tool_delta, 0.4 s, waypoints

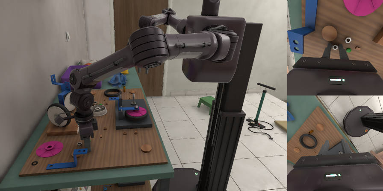R 5 347 1173, 0 100 0, 90 0 -45, 41. L -214 505 636, 0 100 0, -37 0 93, 26. Base. Camera 531, 1 40 92, 100 -2 0

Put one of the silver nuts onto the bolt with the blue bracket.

R501500500500499500500 L500500500500500501474 B500500500
